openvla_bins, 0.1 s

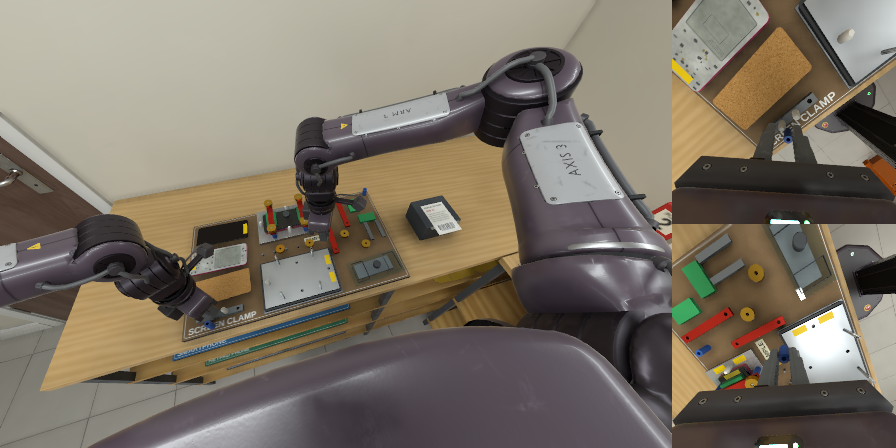R -32 27 614, 1 59 81, -12 80 -58, 14. L -308 202 538, 0 59 81, 87 40 -29, 24. Base. Camera 626, 0 -59 -81

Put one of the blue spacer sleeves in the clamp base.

120 132 126 128 128 128 0 127 129 128 128 128 128 55 128 128 128
